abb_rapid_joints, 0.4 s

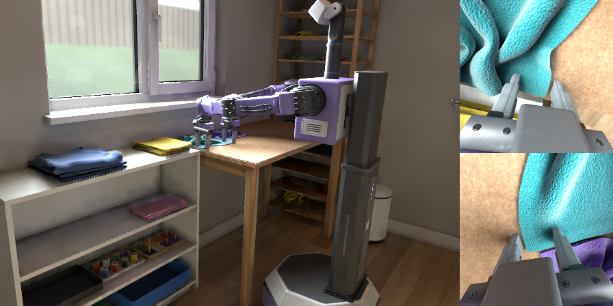R joints 91 19 74 68 -61 -87 -18, 609 -95 795, 7 0 -100, 100 3 7, 50. L joints 81 12 92 51 -70 -98 -23, 647 91 796, 7 0 -100, -100 4 -7, 51. Torso joints 669. Base. Camera -457 1559 1243, 52 -81 -25, -84 -55 3
T_ROB_R: MoveAbsJ [90.9,19.2,74.0,67.7,-60.8,-87.0,-18.2], vmax, fine, tool0;
T_ROB_R: g_MoveTo 49.9;
T_ROB_L: MoveAbsJ [80.8,12.2,92.3,51.2,-70.0,-97.9,-23.0], vmax, fine, tool0;
T_ROB_L: g_MoveTo 50.7;
Set_torso [668.9];
Set_base [0.0,0.0,0.0];

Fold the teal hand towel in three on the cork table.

T_ROB_R: MoveAbsJ [90.4,18.5,74.0,66.2,-60.8,-86.7,-19.1], vmax, fine, tool0;
T_ROB_R: g_MoveTo 46.2;
T_ROB_L: MoveAbsJ [80.6,11.3,92.2,49.3,-70.2,-97.4,-24.2], vmax, fine, tool0;
T_ROB_L: g_MoveTo 46.1;
Set_base [0.2,0.0,0.0];
